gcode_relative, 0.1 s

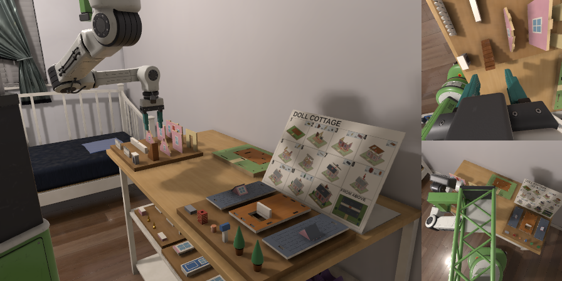R 657 208 976, 0 0 -100, 87 -50 0, 52. Base. Camera -341 -763 1314, 79 53 -29, 55 -84 -3

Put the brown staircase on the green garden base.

G91 G1 X0.1 Y-0.2 Z-6.0 A0.0 B-0.2 C0.9 S51.7
